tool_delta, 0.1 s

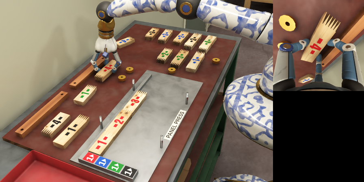R -150 679 1134, -9 100 5, -88 -10 46, 54, tips 0 -36 146, 29 18 146, -29 18 146. Base. Camera 722, -2 58 81, 100 3 0

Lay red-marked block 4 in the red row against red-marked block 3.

R501503463499500500485t500506499i496497499m505495498
